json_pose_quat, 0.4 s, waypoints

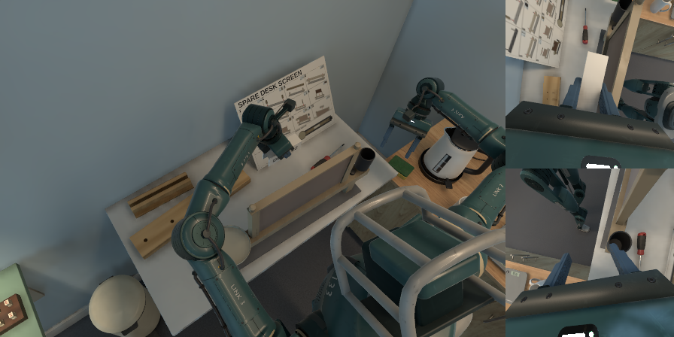R 345 -455 276, -21 48 -85, 91 41 1, 72. L 490 -99 395, 0 -41 -91, -100 2 0, 31. Base. Camera 78 284 1220, 42 -29 -86, -56 -83 0
{"right": {"position": [0.345, -0.455, 0.276], "rotation": [0.225, -0.521, -0.810, -0.150], "gripper": 0.072}, "left": {"position": [0.490, -0.099, 0.395], "rotation": [0.147, 0.686, -0.697, 0.147], "gripper": 0.031}, "base": [0.000, 0.000, 0.000]}

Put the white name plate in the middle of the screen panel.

{"right": {"position": [0.345, -0.456, 0.275], "rotation": [0.224, -0.521, -0.810, -0.151]}, "left": {"rotation": [0.146, 0.686, -0.698, 0.147], "gripper": 0.000}, "base": [-0.079, -0.033, 0.000]}
